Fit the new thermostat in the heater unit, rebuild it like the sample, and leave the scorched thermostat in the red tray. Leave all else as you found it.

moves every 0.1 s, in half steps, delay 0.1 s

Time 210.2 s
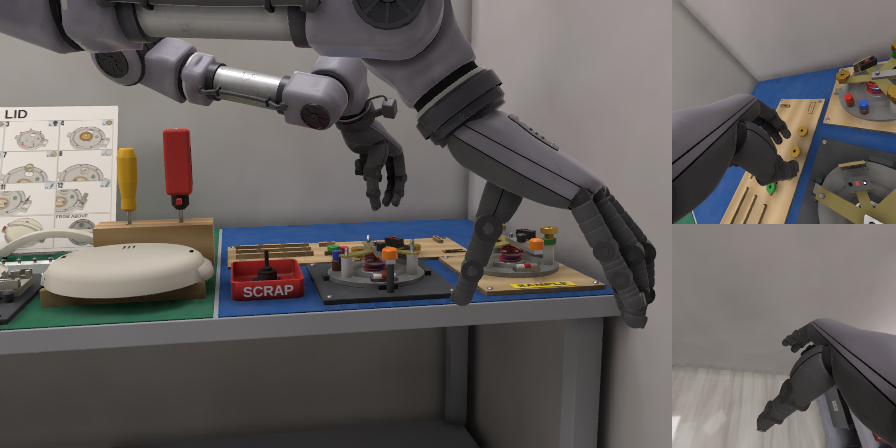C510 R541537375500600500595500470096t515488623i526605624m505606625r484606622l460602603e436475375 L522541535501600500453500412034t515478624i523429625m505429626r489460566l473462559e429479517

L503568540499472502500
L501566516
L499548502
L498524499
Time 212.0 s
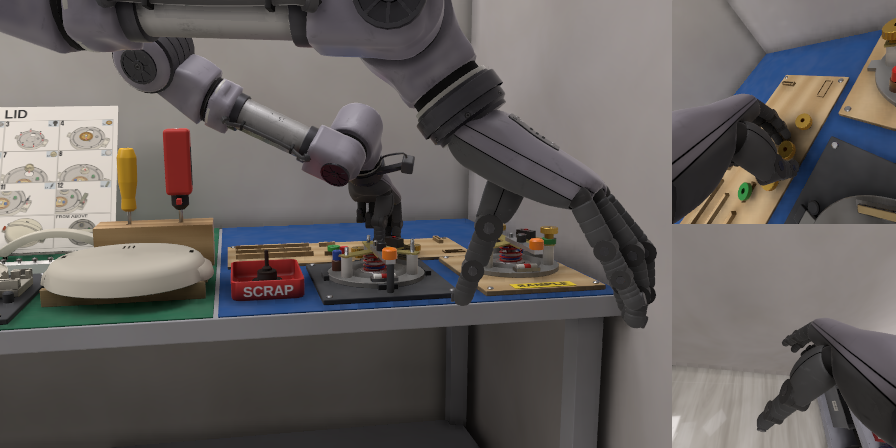C510 R541537375500600500595500470096t515488623i526605624m505606625r484606622l460602603e436475375 L523561540500600500465500406029t515475624i522431625m505432626r489460566l473462559e438482507

Lt500497500i500505500m500506500
Lt500497500i500504500m500506500
Lt500497500i500505500m500506499
Lt500501500i500505500m500500499
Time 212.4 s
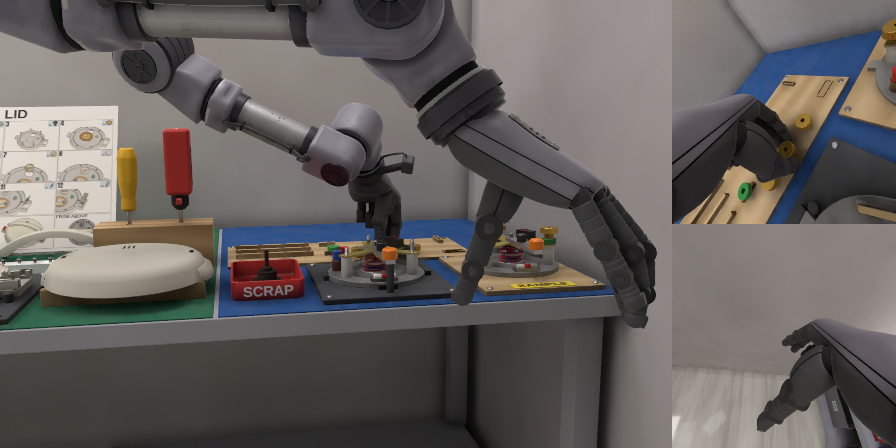C510 R541537375500600500595500470096t515488623i526605624m505606625r484606622l460602603e436475375 L523561540500600500465500406021t515473624i522436625m505438626r489460566l473462559e438482507

L500502500i500503500
Lt501494499i500501499m500503499
Lt501488498i500502499m500506499r500500497l500500498
L500494500t501492498i500501499m500504499
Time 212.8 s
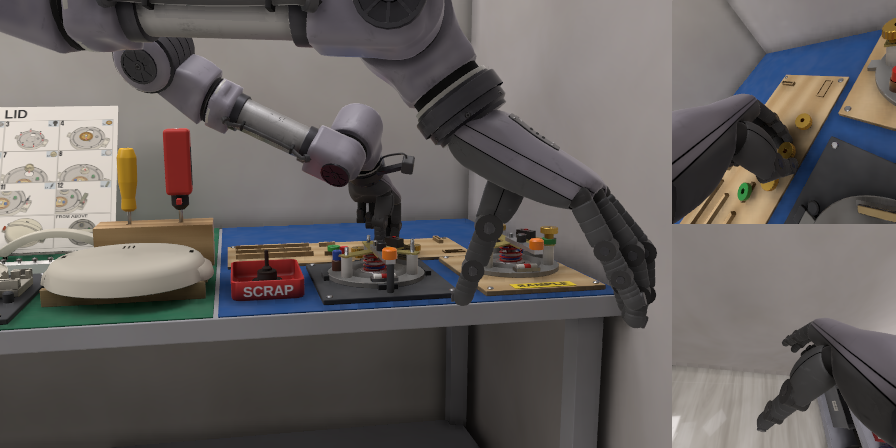C510 R541537375500600500595500470096t515488623i526605624m505606625r484606622l460602603e436475375 L523561540500600500465500406020t515473624i522437625m505438625r489460565l473462559e438482507

L500484500i500502499m500504498r500500497l500500497
L500468500t500492498i500504499m500506498r500500497
L500452500t500491498l500500498
L498438496500490500500r500500497l500500498
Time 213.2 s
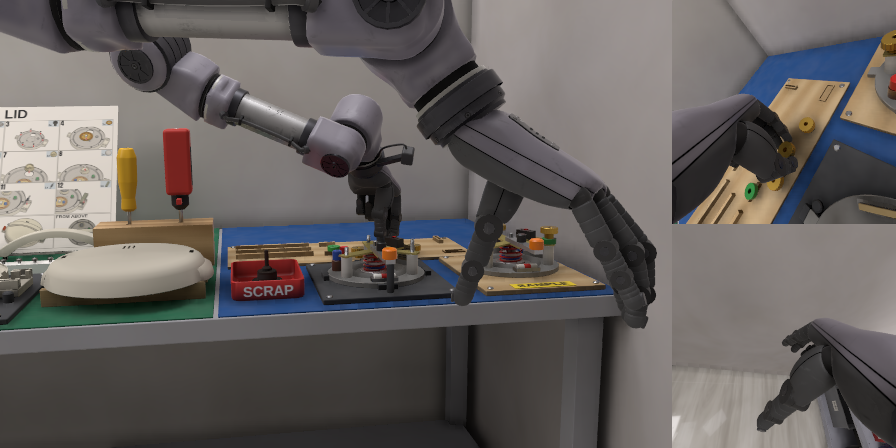C510 R541537375500600500595500470096t515488623i526605624m505606625r484606622l460602603e436475375 L523555540500600500465500406020t515473624i522437625m505438626r489460561l473462556e435481510

L493430482500472500500r500499497l500500498
L489442464500450500500t501489498i500504499m500506497l500499498
L484470448499428502500t501488497i500505498m500507497r500499498l500499498
L480494440499414502500r500499498l500499498
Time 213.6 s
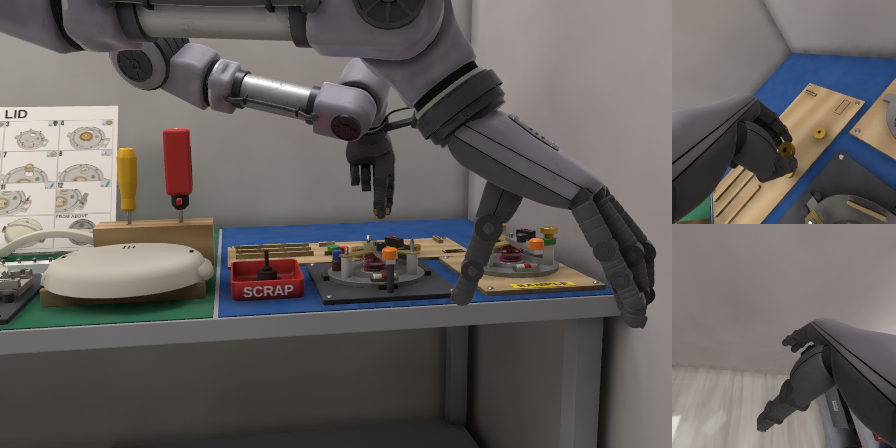C510 R540537375500600500595500470096t515488623i526605624m505606625r484606622l460602603e436475375 L520544533501600500498500400019t515472624i522438625m505438625r488459558l473462553e438482507

L479498434500408503500t501488497
L480498437500412503500r500499499l500499499
L482500444502422501500m500508497
L484508458502438501500
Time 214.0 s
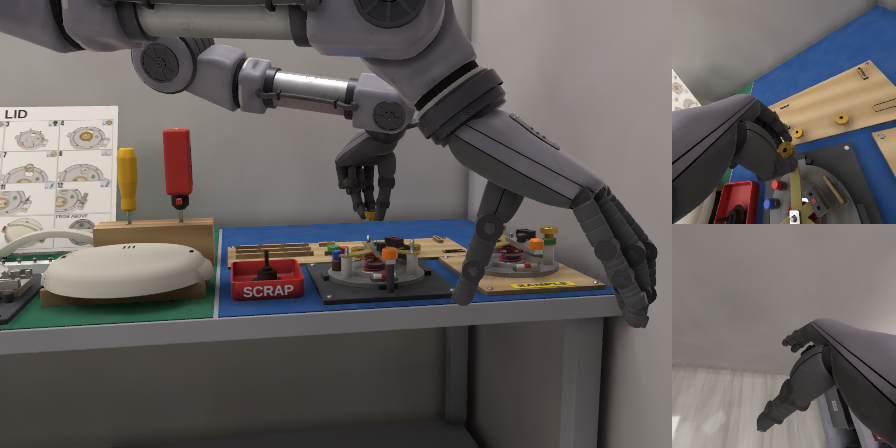C510 R541537375500600500595500470096t515488623i526605624m505606625r484606622l460602603e436475375 L516543521501600500558500419019t515472624i522438625m505438625r488457556l472461551e450483495

L492522474499462502500
L497522490499484502500
L500512497
L501504498500498500500
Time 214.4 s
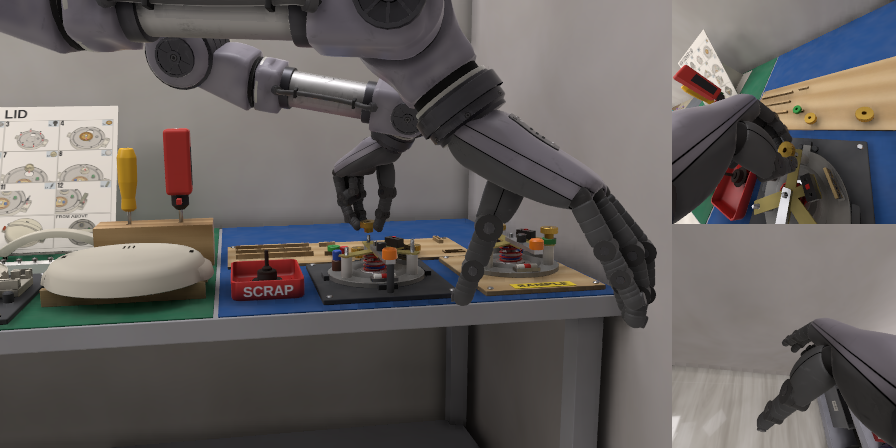C510 R540537375500600500595500470096t515488623i526605624m505606625r484606622l460602603e436475375 L515547517500600500572500431019t515472624i522438625m505439625r488457556l472460551e454482491

L500500500
hold
L499500502
L501502506
L501504506500510500500
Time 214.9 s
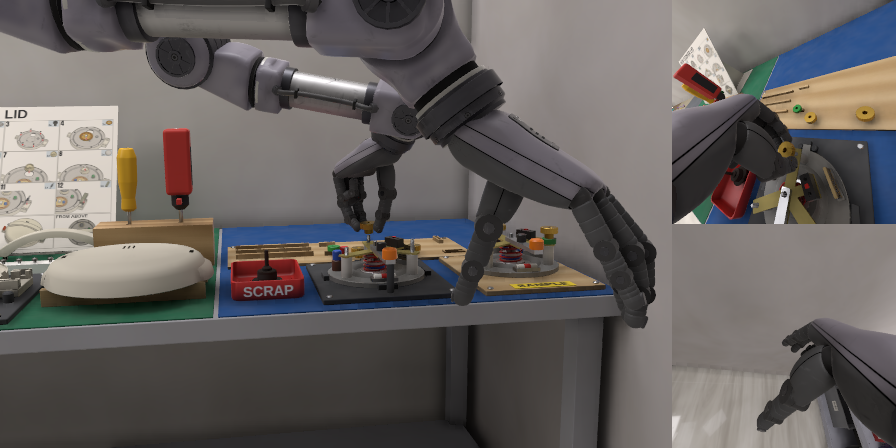C510 R541537375500600500595500470096t515488623i526605624m505606625r484606622l460602603e436475375 L515547517500600500572500431019t515472624i522438625m505439625r488457556l472460551e454482491

L500504503500530500500
L500506500500542500500
L498506499500546500500
L500504500500546500500
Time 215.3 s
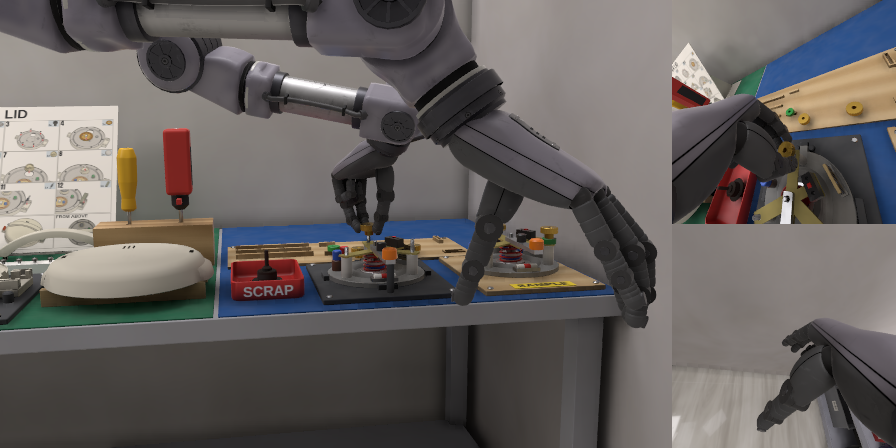C510 R540537375500600500595500470096t515488623i526605624m505606625r484606622l460602603e436475375 L515548518500600500555500416019t515472624i522438625m505439625r488457556l472460551e448484492

L500504500500548500500
L500502500500536500500
hold
hold
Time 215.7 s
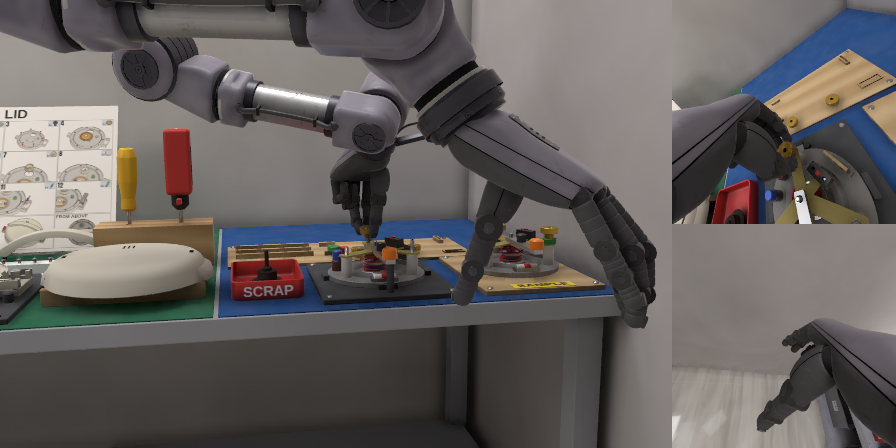C510 R540537375500600500595500470096t515488623i526605624m505606625r484606622l460602603e436475375 L515549518500600500528500404019t515472624i522438625m505439625r488457556l472460551e441486493

hold
Li500504499m500508496l500499499
L500500500500502500500
L502504501500506500500
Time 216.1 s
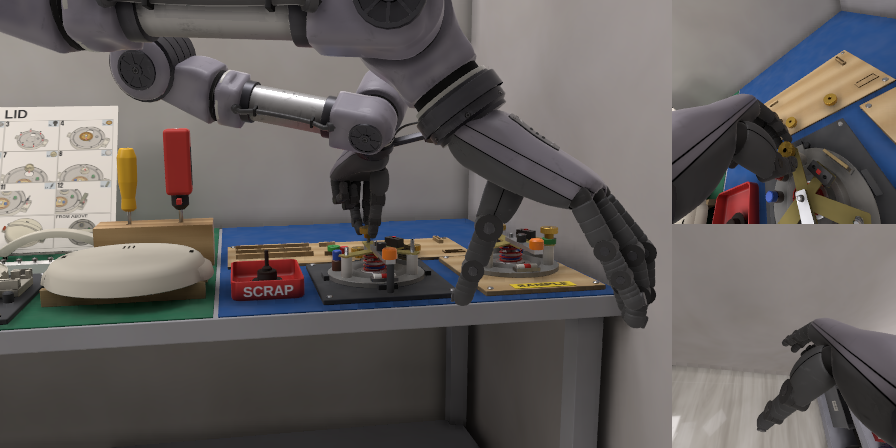C510 R541537375500600500595500470096t515488623i526605624m505606625r484606622l460602603e436475375 L515549518500600500528500404019t515472624i522438625m505439625r488457556l472460551e441486493

L500504500500518500500
L500502500500532500500
L499502502500556500500
L500500500500584500500
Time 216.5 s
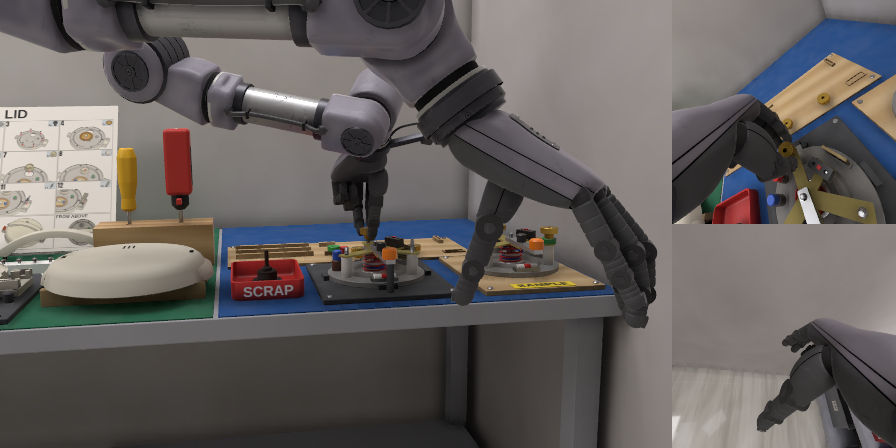C510 R541537375500600500595500470096t515488623i526605624m505606625r484606622l460602603e436475375 L515550518500600500509500400019t515472624i522438625m505439625r488457556l472459550e435487495

L497500500498600499500
L499498502500608497500
L499498502501608498500
L497500500500610500500
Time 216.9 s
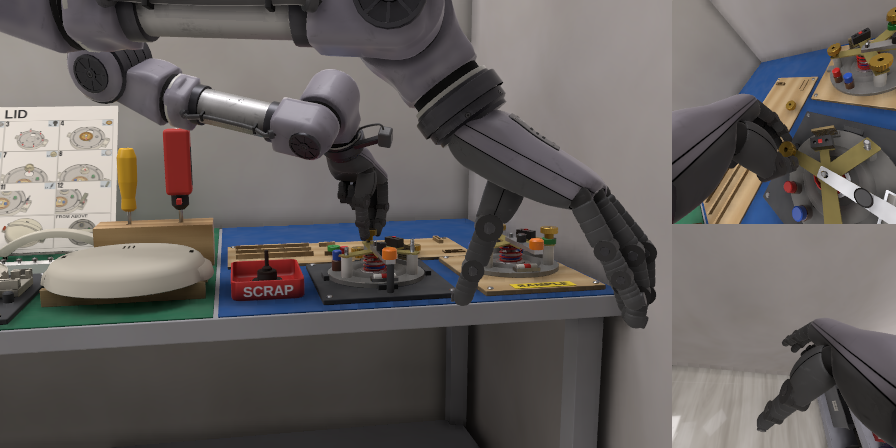C510 R541537374500600500595500470096t515488623i526605624m505606625r484606622l460602603e436475374 L515550518500600500440500420019t516472624i522438625m505439625r488457556l472459550e418484508

L497500500500610500500
L496500502498608499500t498488497
L496500502498600499500
L498498503498588499500
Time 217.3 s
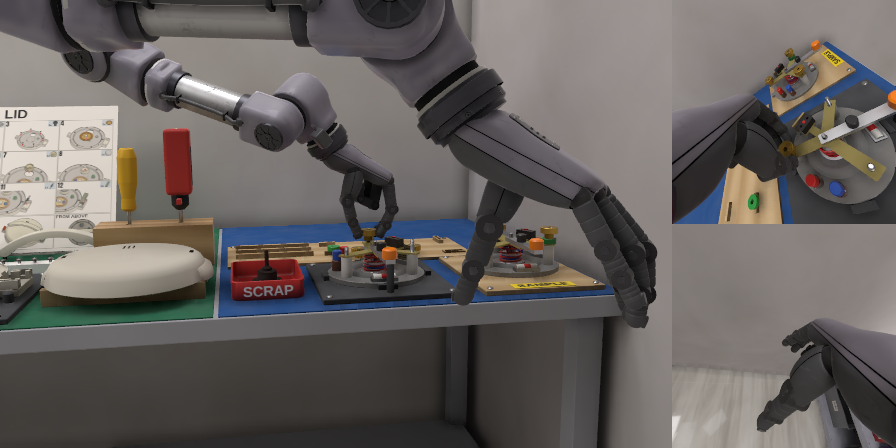C510 R541537375500600500595500470096t515488623i526605624m505606625r484606622l460602603e436475374 L515550517500600500401500489019t516472624i522437625m505439625r488457556l472459550e414474526

L498500503499580502500
L498500503499576502500
L499500504499578502500
L499500504500580503500
